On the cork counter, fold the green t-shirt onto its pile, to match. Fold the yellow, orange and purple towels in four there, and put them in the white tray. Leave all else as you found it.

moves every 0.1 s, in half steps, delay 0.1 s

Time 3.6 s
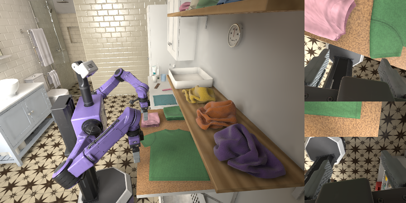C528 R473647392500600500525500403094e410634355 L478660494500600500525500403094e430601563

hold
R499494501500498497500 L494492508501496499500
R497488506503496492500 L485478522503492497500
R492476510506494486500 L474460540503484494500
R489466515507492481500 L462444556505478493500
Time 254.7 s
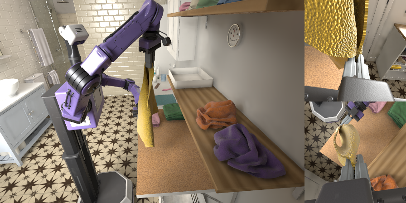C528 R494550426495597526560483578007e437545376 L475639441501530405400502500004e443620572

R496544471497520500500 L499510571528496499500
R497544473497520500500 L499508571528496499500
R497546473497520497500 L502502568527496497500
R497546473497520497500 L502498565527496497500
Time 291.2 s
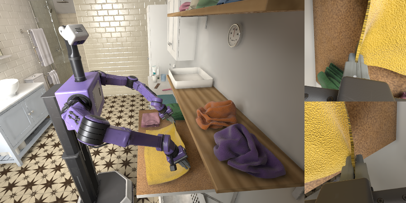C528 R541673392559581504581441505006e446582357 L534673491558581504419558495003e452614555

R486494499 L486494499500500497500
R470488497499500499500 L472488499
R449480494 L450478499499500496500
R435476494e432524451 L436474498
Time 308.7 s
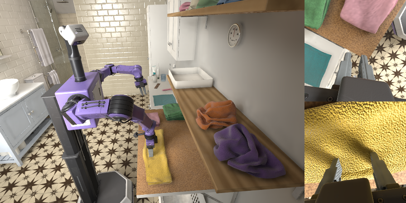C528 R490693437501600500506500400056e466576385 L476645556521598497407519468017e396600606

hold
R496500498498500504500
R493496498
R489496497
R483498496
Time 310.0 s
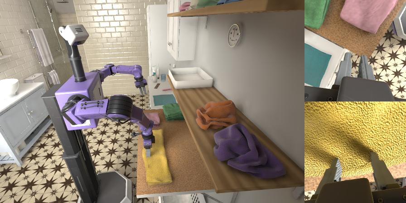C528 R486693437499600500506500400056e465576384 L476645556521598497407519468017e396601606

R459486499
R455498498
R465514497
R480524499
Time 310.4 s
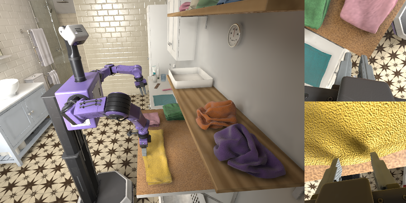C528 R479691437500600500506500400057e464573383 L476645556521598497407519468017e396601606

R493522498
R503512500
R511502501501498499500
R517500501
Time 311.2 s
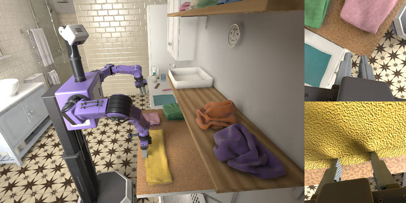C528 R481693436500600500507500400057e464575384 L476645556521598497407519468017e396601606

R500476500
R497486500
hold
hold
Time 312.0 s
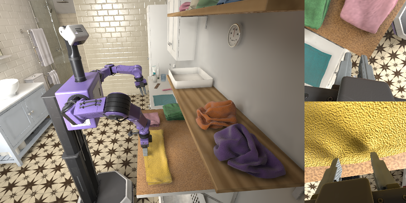C528 R481690436500600500507500400057e463573383 L476645556521598497407519468017e396601606

R519462453e465488446
R526472431503502500500
R533486411
R535494404504500502500
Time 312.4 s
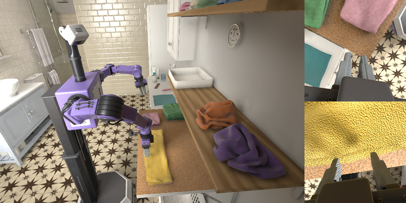C528 R485684428500600501506501400057e458571375 L476645556521598497407519468017e396600606

R536500403504500502500e449526428
R536500403506500500500
R538500401
R538500401504500499500
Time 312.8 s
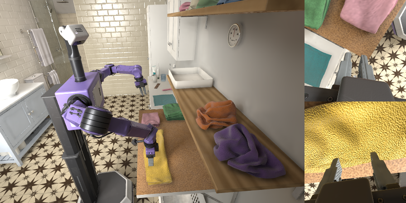C528 R491684410499600505506505400057e449575362 L476645556521598497407519468017e396600606

R536500403503500500500e456530457
R536500406504500502500
R531500418503500500500
R526500436503500500500
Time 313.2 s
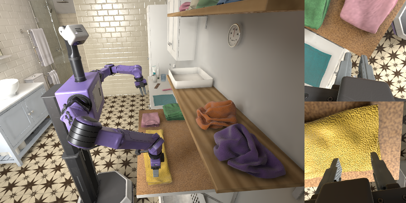C528 R498684393499600508506508400057e441580353 L476645556521598497407519468017e396600606

R515500463
hold
hold
R500500500
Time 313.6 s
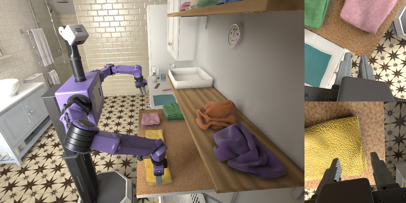C528 R501684386499600509506509401057e438583351 L476645556521598497407519468017e396600606

hold
R500502500500500500508
R501506504
R502514509
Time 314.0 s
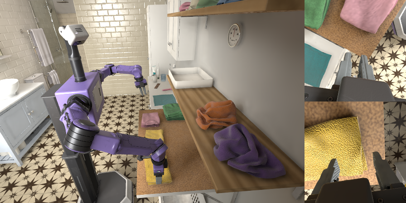C528 R501684386499600509506509401064e438583351 L476645556521598497407519468017e396600606

R505522514499500499500
R505528517
R504534513
R501536507
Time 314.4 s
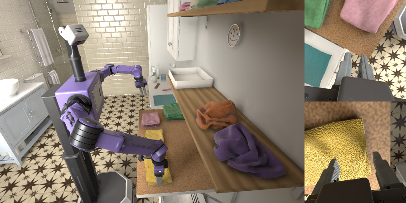C528 R501688389499600508506508401065e442583354 L476645556521598497407519468017e396600606

R500532503
R499524501
R500514500
Re501510499
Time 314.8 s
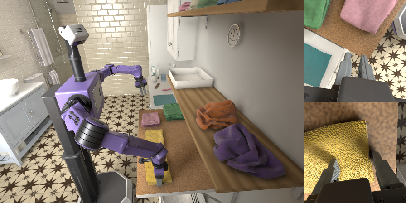C528 R501694390500600508506508401064e445584356 L476645556521598497407519468017e396600606

hold
hold
hold
R500502500500500500497
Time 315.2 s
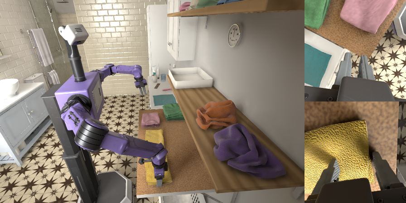C528 R502694390500600508506508401065e445585355 L476645556521598497407519468017e396600606

hold
R499504499497500500497
hold
R500504497500500500497
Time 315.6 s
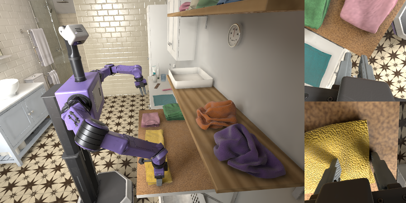C528 R502694390500600508506508401059e445585355 L476645556521598497407519468017e396600606

R500504497500500500500
R500504497500500500497
hold
R500504497499500501497
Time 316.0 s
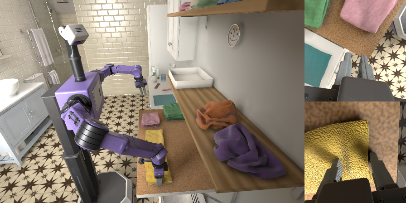C528 R502694390500600508506508401054e445585355 L476645556521598497407519468017e396600606

hold
R500504497499500501497
hold
R500506497497500500497
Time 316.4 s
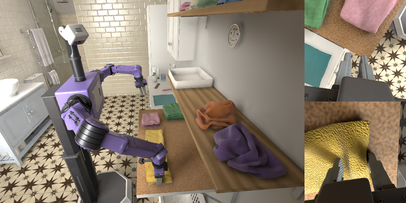C528 R502694390499600508506508401048e445585356 L476645556521598497407519468017e396600606

hold
R499504496499500499497
hold
R500506494499500501497
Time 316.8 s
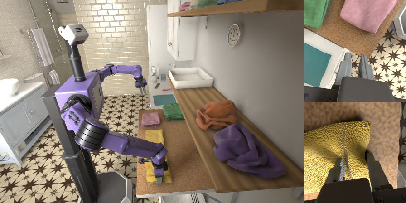C528 R502694390500600508506508401043e445585356 L476645557521598497407519468017e396600606

hold
R499506496499500501497
hold
R499504496497500500497
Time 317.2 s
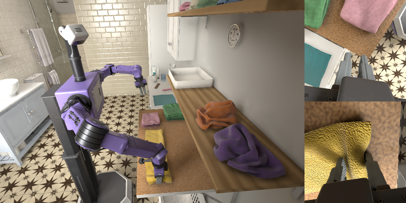C528 R502694390500600509506509401038e445585355 L476645557521598497407519468017e396600606

hold
R500506494497500500497
hold
R500506494499500501497
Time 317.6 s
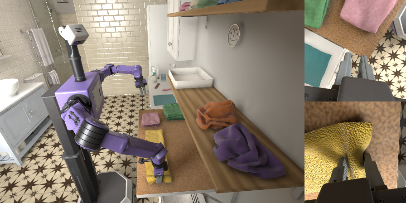C528 R502694390500600508506508401034e445585356 L476645557521598497407519468017e396600606

hold
R500506494499500501497
hold
R499506496497500500497
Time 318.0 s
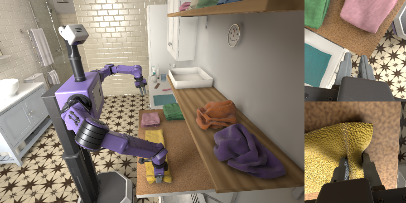C528 R502694390500600508506508401029e445585356 L476645557521598497407519468017e396600606

hold
R499506496499500501497
hold
R500506494499500501497
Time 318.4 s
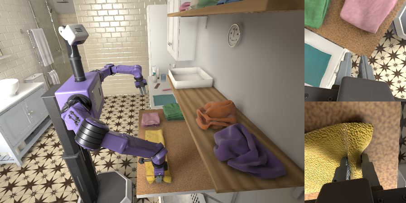C528 R502694390500600508506508401025e445585356 L476645557521598497407519468017e396600606

hold
R499506496499498499497
hold
R499504496499500501497
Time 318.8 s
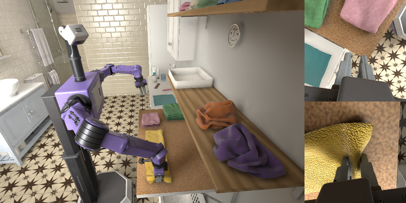C528 R502694390500600508507508401022e445585356 L476645556521598497407519468017e396600606

hold
R499506496499500501497
hold
hold
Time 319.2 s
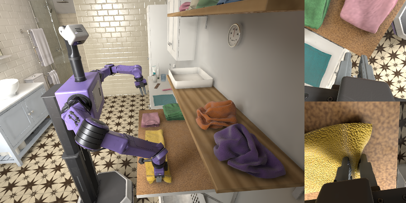C528 R502694390500600508507508401020e445585356 L476645556521598497407519468017e396600606

hold
hold
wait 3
R500504497499500501493
hold
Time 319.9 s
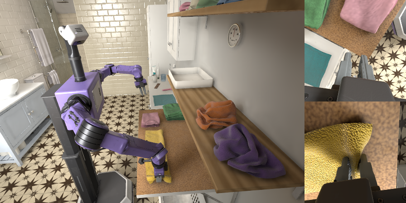C528 R502694390500600508507508401017e445585356 L476645556521598497407519468017e396600606

hold
R500506497500500500493
hold
hold
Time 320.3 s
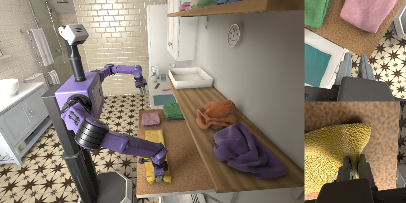C528 R502694390500600508507508401015e445585356 L476645556521598497407519468017e396600606

hold
R499506496499500501494
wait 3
R500486500499500501500
R498468504494500503500
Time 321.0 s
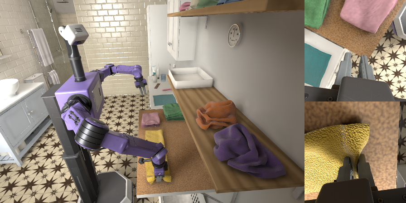C528 R502694390500600508507508401015e445585356 L476645557521598497407519468017e396600606

R498442507490502501496
R498422513487500501500
R497412524484500501500e491454508
R497412535484500501500e500452518
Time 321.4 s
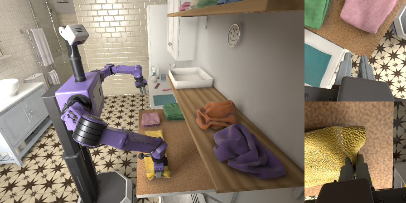C528 R501685391500600503506503400009e444579356 L476645556521598497407519468017e396600606

R499418544484500501497
R499420547484500501500
R499424552484500501497
R497430559484500501500
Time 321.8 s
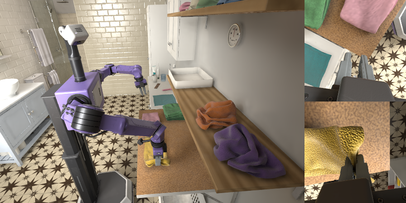C528 R501670398500600494506494400009e444570360 L476645556521598497407519468017e396600606

R496438568484500501500e522448558 L499500501
R496446573484500501500e526452565
R496450576483500499500e527456572
R497454578483500499500
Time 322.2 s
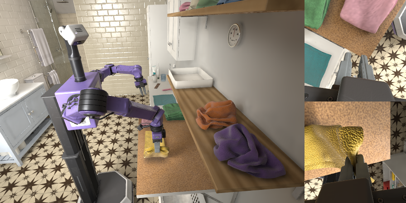C528 R500659409500599484506484401009e447560370 L476645556521598497407519468017e396600606

R497466583483500499497
R497478589486500499500
R495486590486500499500e532482598
R495490590486500499500e529490598
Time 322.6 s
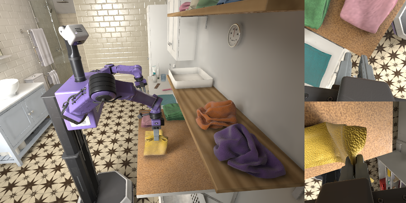C528 R500652426501596473506473404008e454552390 L476645556521598497407519468017e396600606

R495498588483500499500e527498602
R495508588483500499500e526504606
R495518588483500499500e525514609
R495524588483500499500e523522609
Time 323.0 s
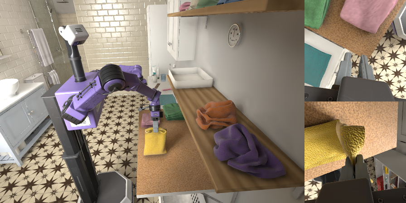C528 R499651440501594465505465407008e457552404 L476645556521598497407519468017e396601606

R494528586483500499500e518532607
R494532583483498499500e513538607
R494542578483498499500e510548601
R495554569485500498500e509558597
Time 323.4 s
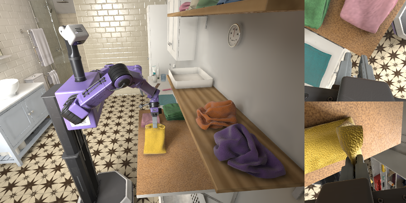C528 R498656455502589455505455411008e461557423 L476645556521598497407519468017e396600606

R495562566485500498500e507570591
R497566562485500498500e509582578
R496568558485498498500e514596563
R497570551485498498500e514606549
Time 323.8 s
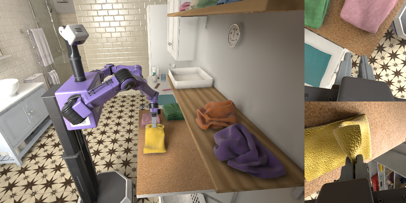C528 R497668469502584445505445416007e463573443 L476645556521598497407519468017e396600606

R497566538487500498500e511600536
R499554525490500498500e506582524
R501534513e504552513
hold
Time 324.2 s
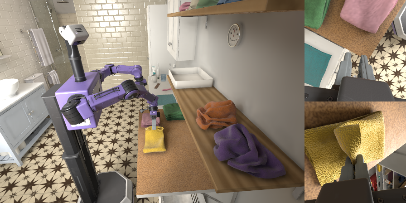C528 R496679476503579439505439421007e464588448 L476645556521598497407519468017e396600606

hold
hold
R499498499499500499500
hold
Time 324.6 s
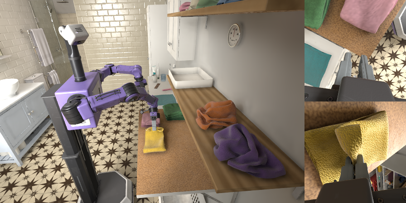C528 R496680477503579439505439421007e464589448 L476645556521598497407519468017e396600606

R500504500
R500512503497498500500e500518500
R500518506e503532503
R498522507e501532501
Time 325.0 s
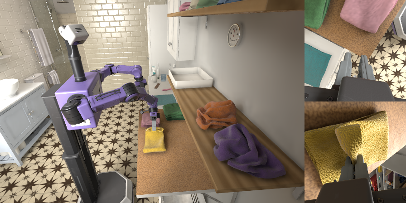C528 R496681477504579439505438421007e465591448 L476645556521598497407519468017e396600606

R501522507e501534504
R498524507499500499500e500532503
R500520506
R500510503
